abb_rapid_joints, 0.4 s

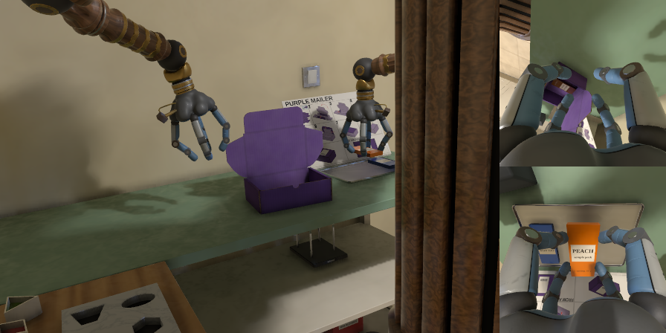R joints 40 72 -93 70 74 -80 -20, 805 -295 939, 1 0 -100, 61 80 0, 78, tips 0 -49 178, 50 1 178, 1 49 178, -48 -1 178. L joints 60 94 -109 103 101 -62 -61, 658 308 1048, 0 -24 -97, 16 96 -24, 65, tips 0 42 179, 42 0 179, 0 -42 179, -42 0 178. Torso joints 466. Base. Camera -524 498 1299, 94 -25 -25, -28 -96 -9
T_ROB_R: MoveAbsJ [39.8,71.9,-93.4,70.4,73.6,-80.3,-20.2], vmax, fine, tool0;
T_ROB_R: g_MoveTo 78.0;
T_ROB_R: Set_thumb [0.0,-48.6,178.2];
T_ROB_R: Set_index [49.9,0.9,178.0];
T_ROB_R: Set_middle [1.2,49.0,177.8];
T_ROB_R: Set_ring [-48.5,-0.8,178.1];
T_ROB_L: MoveAbsJ [60.3,94.0,-108.8,103.5,101.1,-61.6,-61.4], vmax, fine, tool0;
T_ROB_L: g_MoveTo 64.6;
T_ROB_L: Set_thumb [0.0,42.3,178.6];
T_ROB_L: Set_index [42.3,-0.4,178.9];
T_ROB_L: Set_middle [-0.4,-41.9,179.2];
T_ROB_L: Set_ring [-41.7,-0.1,178.5];
Set_torso [465.6];
Set_base [0.0,0.0,0.0];

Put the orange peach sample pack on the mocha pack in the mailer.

T_ROB_R: MoveAbsJ [43.9,74.6,-93.7,87.7,74.1,-85.3,-11.4], vmax, fine, tool0;
T_ROB_R: g_MoveTo 63.4;
T_ROB_R: Set_thumb [0.0,-41.3,176.2];
T_ROB_R: Set_index [38.9,-4.1,175.0];
T_ROB_R: Set_middle [-2.8,39.0,175.8];
T_ROB_R: Set_ring [-37.5,2.9,175.1];
T_ROB_L: MoveAbsJ [60.2,94.0,-108.8,103.4,101.0,-61.6,-61.4], vmax, fine, tool0;
T_ROB_L: g_MoveTo 64.8;
T_ROB_L: Set_thumb [0.0,41.7,179.4];
T_ROB_L: Set_index [42.4,-0.4,178.8];
T_ROB_L: Set_middle [-0.4,-42.1,179.1];
T_ROB_L: Set_ring [-41.9,-0.1,178.4];
